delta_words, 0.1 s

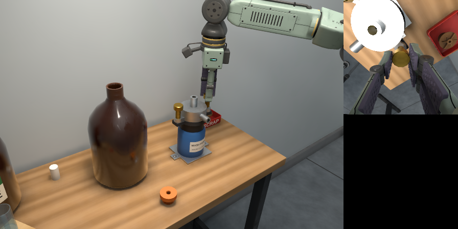R 120 390 795, 0 100 0, 4 0 100, 26. Base. Camera 584, 1 51 86, 100 -3 0

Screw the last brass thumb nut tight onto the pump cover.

R right 1 tipaway 0 open 11
